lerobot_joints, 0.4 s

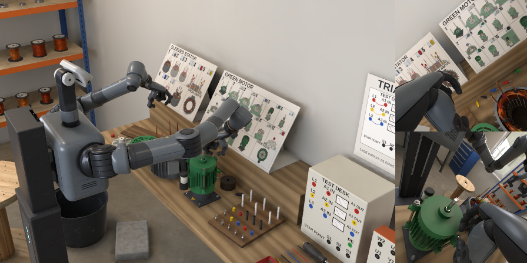R joints 89 40 -79 56 135 -91 -93, 618 -100 188, 0 1 -100, -61 79 1, 6, tips 17 31 108, 25 62 109, 6 44 75, -13 40 66. L joints 34 62 -12 128 53 -100 52, 545 260 289, 0 0 -100, -99 -11 0, 28, tips 17 -16 108, 27 -78 109, 6 -44 75, -13 -40 66. Torso joints 610. Base. Camera -403 -1595 1292, 46 74 -48, 85 -53 0
{"right_j1.pos": 89.2, "right_j2.pos": 40.1, "right_j3.pos": -78.6, "right_j4.pos": 56.2, "right_j5.pos": 134.8, "right_j6.pos": -91.4, "right_j7.pos": -93.4, "right_grip.pos": 6, "right_thumb_x.pos": 17.2, "right_thumb_y.pos": 30.5, "right_thumb_z.pos": 107.7, "right_index_x.pos": 25.3, "right_index_y.pos": 62.1, "right_index_z.pos": 109.1, "right_middle_x.pos": 5.6, "right_middle_y.pos": 43.7, "right_middle_z.pos": 74.6, "right_ring_x.pos": -13.1, "right_ring_y.pos": 40.3, "right_ring_z.pos": 66.5, "left_j1.pos": 34.2, "left_j2.pos": 61.7, "left_j3.pos": -12.1, "left_j4.pos": 127.8, "left_j5.pos": 53.0, "left_j6.pos": -100.4, "left_j7.pos": 51.9, "left_grip.pos": 30, "left_thumb_x.pos": 16.9, "left_thumb_y.pos": -15.7, "left_thumb_z.pos": 107.7, "left_index_x.pos": 26.8, "left_index_y.pos": -77.5, "left_index_z.pos": 109.4, "left_middle_x.pos": 5.6, "left_middle_y.pos": -43.7, "left_middle_z.pos": 74.6, "left_ring_x.pos": -13.1, "left_ring_y.pos": -40.5, "left_ring_z.pos": 66.3, "t1.pos": 609.8, "forward.pos": 0.0, "left.pos": 0.0, "turn_left.pos": 0.0}

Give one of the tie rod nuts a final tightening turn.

{"right_j1.pos": 88.8, "right_j2.pos": 40.3, "right_j3.pos": -78.6, "right_j4.pos": 56.8, "right_j5.pos": 134.6, "right_j6.pos": -90.8, "right_j7.pos": -93.4, "right_grip.pos": 6, "right_thumb_x.pos": 16.6, "right_thumb_y.pos": 30.0, "right_thumb_z.pos": 107.7, "right_index_x.pos": 25.4, "right_index_y.pos": 62.0, "right_index_z.pos": 109.1, "right_middle_x.pos": 5.6, "right_middle_y.pos": 43.9, "right_middle_z.pos": 74.1, "right_ring_x.pos": -13.1, "right_ring_y.pos": 40.3, "right_ring_z.pos": 66.6, "left_j1.pos": 34.2, "left_j2.pos": 61.6, "left_j3.pos": -12.2, "left_j4.pos": 127.8, "left_j5.pos": 53.0, "left_j6.pos": -100.4, "left_j7.pos": 52.0, "left_grip.pos": 30, "left_thumb_x.pos": 17.0, "left_thumb_y.pos": -15.7, "left_thumb_z.pos": 107.7, "left_index_x.pos": 26.9, "left_index_y.pos": -77.9, "left_index_z.pos": 109.3, "left_middle_x.pos": 5.6, "left_middle_y.pos": -43.9, "left_middle_z.pos": 74.4, "left_ring_x.pos": -13.3, "left_ring_y.pos": -40.6, "left_ring_z.pos": 66.0, "t1.pos": 609.8, "forward.pos": 0.0, "left.pos": 0.0, "turn_left.pos": 0.0}
